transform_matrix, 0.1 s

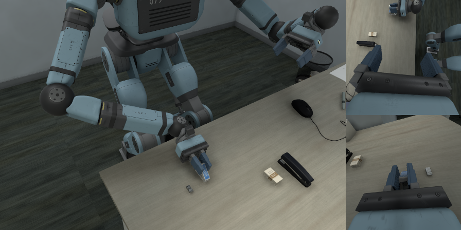R 666 -200 46, 98 -5 -21, -5 -100 0, 19. L 577 199 294, 1 -79 -61, -99 6 -9, 94. Camera 1046 -586 751, -61 42 -67, 54 84 3
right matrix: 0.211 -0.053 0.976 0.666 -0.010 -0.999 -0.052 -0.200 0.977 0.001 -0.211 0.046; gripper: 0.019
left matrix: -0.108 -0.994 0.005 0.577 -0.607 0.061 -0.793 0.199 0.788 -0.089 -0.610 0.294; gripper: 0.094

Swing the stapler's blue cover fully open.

right matrix: 0.221 -0.053 0.974 0.667 -0.011 -0.999 -0.052 -0.201 0.975 0.001 -0.221 0.045; gripper: 0.000
left matrix: -0.108 -0.994 0.005 0.577 -0.607 0.062 -0.793 0.199 0.788 -0.089 -0.610 0.294
